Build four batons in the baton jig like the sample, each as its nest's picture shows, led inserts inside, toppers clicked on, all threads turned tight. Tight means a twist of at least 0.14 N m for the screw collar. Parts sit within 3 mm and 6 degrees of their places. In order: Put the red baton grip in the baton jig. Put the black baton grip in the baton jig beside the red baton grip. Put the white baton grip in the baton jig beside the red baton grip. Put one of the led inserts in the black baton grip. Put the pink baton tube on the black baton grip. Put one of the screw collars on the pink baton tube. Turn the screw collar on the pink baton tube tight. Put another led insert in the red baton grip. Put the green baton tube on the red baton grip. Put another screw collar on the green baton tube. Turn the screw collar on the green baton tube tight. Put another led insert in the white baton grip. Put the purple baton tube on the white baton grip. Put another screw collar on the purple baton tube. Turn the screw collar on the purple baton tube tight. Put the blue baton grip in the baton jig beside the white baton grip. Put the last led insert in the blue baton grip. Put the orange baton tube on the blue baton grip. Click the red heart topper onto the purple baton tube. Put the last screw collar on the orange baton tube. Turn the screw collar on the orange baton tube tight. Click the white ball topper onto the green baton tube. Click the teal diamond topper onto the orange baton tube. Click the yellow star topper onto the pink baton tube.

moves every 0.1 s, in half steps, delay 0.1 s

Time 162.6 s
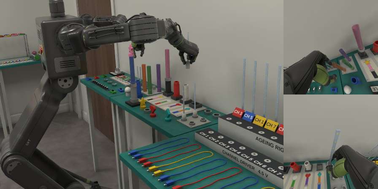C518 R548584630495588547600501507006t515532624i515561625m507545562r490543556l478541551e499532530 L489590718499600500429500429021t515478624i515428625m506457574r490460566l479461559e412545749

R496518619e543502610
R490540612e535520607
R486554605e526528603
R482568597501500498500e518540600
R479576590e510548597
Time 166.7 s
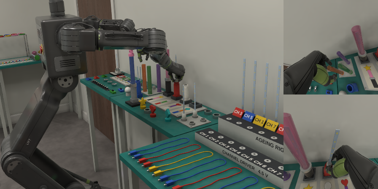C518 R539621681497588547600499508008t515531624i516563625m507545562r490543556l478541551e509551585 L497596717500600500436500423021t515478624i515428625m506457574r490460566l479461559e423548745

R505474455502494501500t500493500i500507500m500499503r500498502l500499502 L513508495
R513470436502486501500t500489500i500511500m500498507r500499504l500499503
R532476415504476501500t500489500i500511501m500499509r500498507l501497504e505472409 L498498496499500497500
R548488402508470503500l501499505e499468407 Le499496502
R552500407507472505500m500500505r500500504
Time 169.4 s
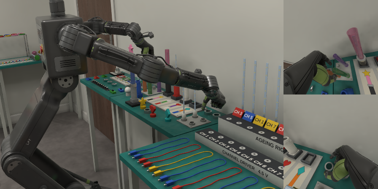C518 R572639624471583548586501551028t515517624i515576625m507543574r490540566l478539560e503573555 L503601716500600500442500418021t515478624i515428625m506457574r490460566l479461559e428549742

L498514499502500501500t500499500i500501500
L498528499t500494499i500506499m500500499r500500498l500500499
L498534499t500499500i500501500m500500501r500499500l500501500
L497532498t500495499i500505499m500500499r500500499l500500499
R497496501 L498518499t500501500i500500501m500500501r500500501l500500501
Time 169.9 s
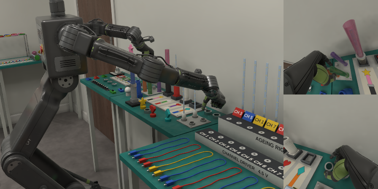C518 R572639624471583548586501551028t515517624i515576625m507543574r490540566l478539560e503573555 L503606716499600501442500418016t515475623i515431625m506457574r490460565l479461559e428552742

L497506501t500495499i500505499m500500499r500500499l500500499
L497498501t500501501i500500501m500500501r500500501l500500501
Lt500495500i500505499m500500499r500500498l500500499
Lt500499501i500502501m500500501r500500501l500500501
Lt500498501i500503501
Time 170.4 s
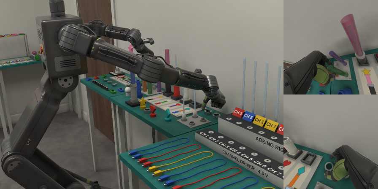C518 R572639624471583548586501551028t515517624i515576625m507543574r490540566l478539560e503573555 L503609716499600501442500418013t515472624i515433625m506457573r490460565l478461559e428553742

Lt500499500i500501500r500500501
Lt500494498i501507497m500500498r500500498l501500498
Lt501488496i502511496m500500497r500500497
L498500499i502511496m500500497r500500497l501499497
Lt501487497i501511497m500500497r500500497l501499497
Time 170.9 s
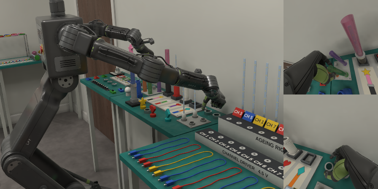C518 R572639624471583548586501551028t515517624i515576625m507543574r490540566l478539560e503573555 L503608716499600501442500418009t515471624i516436625m506457572r490460564l479461558e428553742

Lt501488497m500500497r500500497
Lm500500497r500500497l500500498
Li502512497m500500497r500500497l500500498
hold
Lm500500497r500499497l500499498
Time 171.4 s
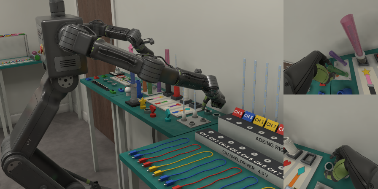C518 R572639624471583548586501551028t515517624i515576625m507543574r490540566l478539560e503573555 L503609716499600501442500418009t515470624i515436625m506457568r490460560l479460554e428553742

L497496501
L497484501
L498468499m500499498r500499499l500499499
L500444493
L500424483
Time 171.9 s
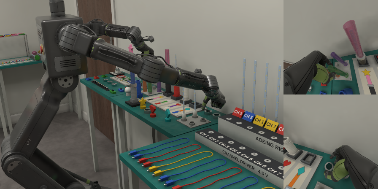C518 R572639624471583548586501551028t515517624i515576625m507543574r490540566l478539560e503573555 L503604716499600501442500418009t515470624i516436625m507456564r490459557l478459552e428552742

L511404464t502488497m500499499r499499499l500500499e532454486
L521394449
L533390442
L543392442e557432452
L550396445e554412443
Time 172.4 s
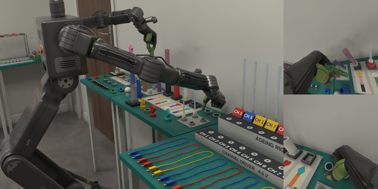C518 R572639624471583548586501551028t515517624i515576625m507543574r490540566l478539560e503573555 L509578704499600501442500418010t516470624i516436625m507455563r490458556l478458551e438540737

L555396448e548408434
L560400452e549428427
L565406455e549446419
L566418458
L561434465
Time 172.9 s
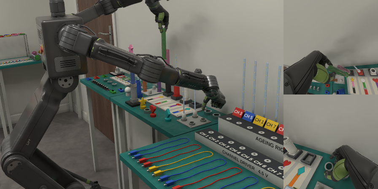C518 R572639624471583548586501551028t515517624i515576625m507543574r490540566l478539560e503573555 L526551690499600501442500418010t516470624i516436625m507455563r490458556l478458551e451519718

L554454472
R497496501 L545474478
L529492486
L515504493
L504506498
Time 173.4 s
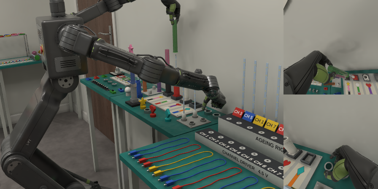C518 R572639623471583548586501551028t515517624i515576625m507543574r490540566l478539560e503573555 L539543683499600501442500418010t516470624i516436625m507455563r490458556l478458551e460515700

L497502501
hold
hold
hold
hold
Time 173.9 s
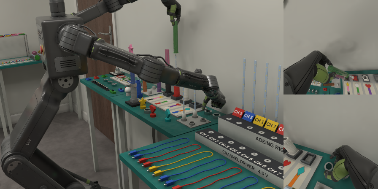C518 R572639624471583548586501551028t515517624i515576625m507543574r490540566l478539560e503573555 L539544683499600501442500418010t516470624i516436625m507455563r490458556l478458551e460515699

hold
L495498504
hold
L494498501
hold
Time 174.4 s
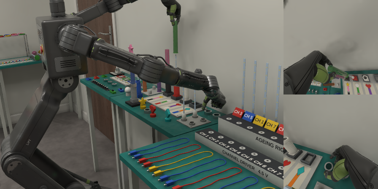C518 R572639623471583548586501551028t515517624i515576625m507543574r490540566l478539560e503573555 L539544683499600501442500418010t516470624i516436625m507455563r490458556l478458551e460515700

hold
L496512499
L496526499501500498500
L494542501
L496556502
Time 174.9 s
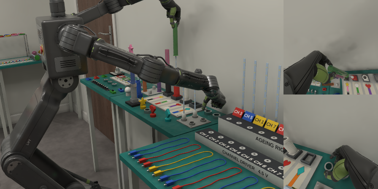C518 R572639623471583548586501551028t515517624i515576625m507543574r490540566l478539560e503573555 L539548683500600501442501418010t516470624i516436625m507455563r490458556l478458551e460517701

L496574502e503534517
L497584501
L497588501
L496586502
L496566502
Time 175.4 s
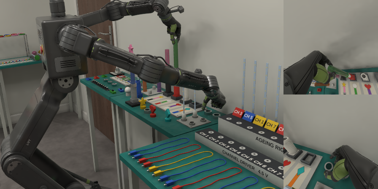C518 R572639624471583548586501551028t515517624i515576625m507543574r490540566l478539560e503573555 L539570683500600502442501418010t516470624i516436625m507455563r490458556l478458551e461527705

L497542501
L497518501
hold
hold
hold
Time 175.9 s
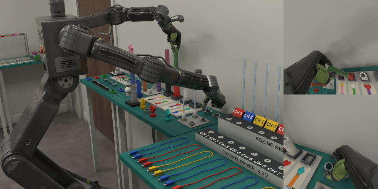C518 R572639623471583548586501551028t515517624i515576625m507543574r490540566l478539560e503573555 L539578683500600502442501418010t516470624i516436625m507455563r490458556l478458551e462533707

L497502501
L499504502
L499506502
L497508501
L496508499
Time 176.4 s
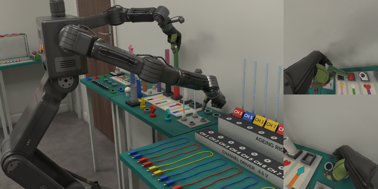C518 R572639623471583548586501551028t515517624i515576625m507543574r490540566l478539560e503573555 L539580683500600501442501418010t516470624i516436625m507455563r490458556l478458551e462534707

L497506501e498498499
L496506502
L497506501
L497508501
L497506501
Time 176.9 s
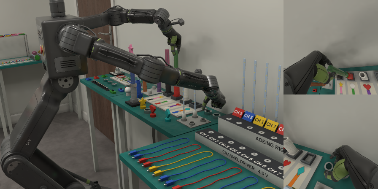C518 R572639624471583548586501551028t515517624i515576625m507543574r490540566l478539560e503573555 L539582683500600502442501418010t516470624i516436625m507455563r490458556l478458551e462534707

hold
L496498502
hold
hold
R495510504 Lt502491498i501509498r500499500
R497522505499498497500t500505500i500495500r500500499l501500499 L497500501t500497499i500503499r500499500
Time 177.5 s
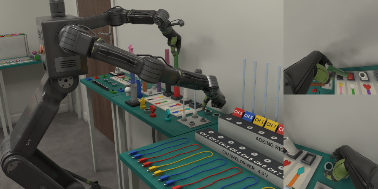C518 R572640624471583548586501551028t515517624i515576625m507543574r490540566l478539560e503573555 L539583683500600502442501418010t516470624i516436625m507455563r490458556l478458551e462535707

R495528504t500502500i500498500r500501500l501500500 Lt500501500i500499500r500501500
R496524502t500505500i500495500r500500499 L496496502t499503500i500497500r500501500
R496514502i500496500r500500501 L496484502t500504500i500496500
R496504502i500495500 L494468501t500501500i501500500
Rt500503500i500495500 L491452503t500505500i500496500m500501504r500501502l500501501
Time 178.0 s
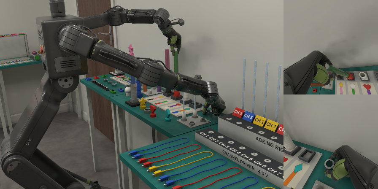C518 R572646624471583547585500552020t515522624i515571625m507543574r490540566l479539560e502577560 L539581683500600502442501418015t515473624i516432625m507455563r490458556l478458551e462534707

Rt500499500i500499500 L482448509m500501506r500501506l501502505
Rt500505499i500495498r500500499l500500499 L455466527500502500500i499496500m500500506r500501505l501501504
Rt500511498i501490497m500500497r500500497l500500497 L428490545m500500506l501502504
Rt501514497i502487497 L405512556m500501505r500500502l500501504e438500589
Rm500500497r500500497l501500497 L393526562499502502500m500500502r500500502
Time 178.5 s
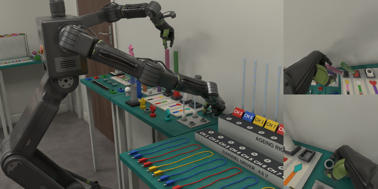C518 R572646624471583547585500552018t515523624i515568625m507543572r490540564l479539558e502577560 L528574690500600502441502419021t515477624i515428625m507456571r490459562l479461556e456530716

Rt501514497m500500497r500500497l501501497 L388536563499504502500m500500502r500500502l500499503
Ri501487497m500500497r500500497 L391542563r500500502l501500502
Rm500500497r500500497l500500498 L400546557499502502500r500500502
Rm500500497r500500497l500500498 L415546548499502502500m500500501r500500502
L441540532e444518534
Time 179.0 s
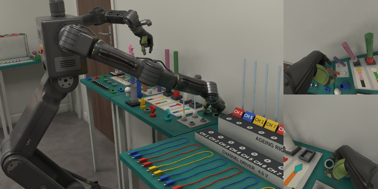C518 R572646624471583547585500552017t515523624i515568625m507543567r490540560l479540554e502577560 L500585706500600501439501420021t515478624i515428625m507456573r490460565l479461560e433535739

Rm500500497r500501498l500501498 L467526516e473508515
R498498499 L487512505
hold
Rm500501499r499501499l500501499 L497500501
L497498501
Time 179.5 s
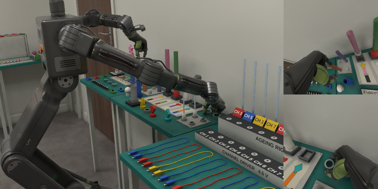C518 R572646624471583547585500552017t515523624i515568625m507544564r490541557l479541552e502577561 L494590709500600501439500421021t515478624i515428625m507456574r490460566l479461560e425538744

hold
Rm500501499r500501499
L499496497
hold
R496496499
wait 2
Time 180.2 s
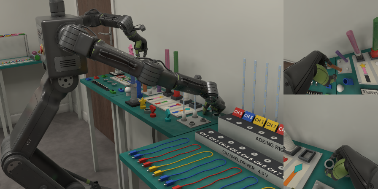C518 R572646624471583547585500552018t515523624i515568625m507545563r490542556l478542551e502577560 L494590709500600501439500421021t515478624i515428625m507456574r490460566l479461560e425538744

hold
R496482499
R494464501500502500500
R492434511500504500500
R483410527500508500500e514436451 L498498499
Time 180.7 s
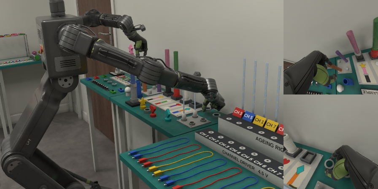C518 R571643624471583547586500551018t515523624i515568625m507545563r490542556l478542551e502575557 L494590709500600501439500421021t515478624i515428625m507456574r490460566l479461560e425538744

R473394542500510500500e520416460
R465390554499510502500
R463388564500512500500
R461394570502512501500
R458398575501512503500e513396534 Le500500500
